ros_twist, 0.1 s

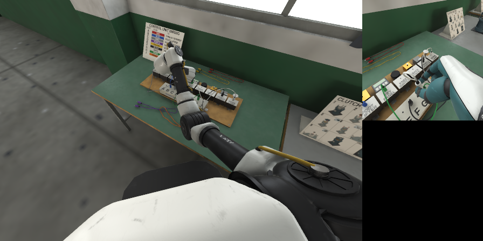R 649 -194 259, 50 -22 -84, -33 -94 5, 2, tips 15 35 124, 16 59 126, 7 45 63, -10 43 57, -22 42 52. Base. Head -12 57. Camera 65 -17 736, 52 -11 -85, -21 -98 0

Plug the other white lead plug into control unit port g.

twist: {linear: {x: 0.000, y: 0.000, z: 0.000}, angular: {x: 0.00, y: 0.00, z: 0.00}}
gripper: {position: 0.000}
thumb: {thumb_x: 0.000, thumb_y: 0.000, thumb_z: 0.000}
index: {index_x: 0.000, index_y: 0.000, index_z: 0.000}
middle: {middle_x: 0.000, middle_y: 0.000, middle_z: 0.000}
ring: {ring_x: 0.000, ring_y: 0.000, ring_z: 0.000}
little: {little_x: 0.000, little_y: 0.000, little_z: 0.000}
cmd_vel: {linear: {x: 0.000, y: 0.000}, angular: {z: 0.00}}
head: {pan: 0.00, tilt: 0.00}
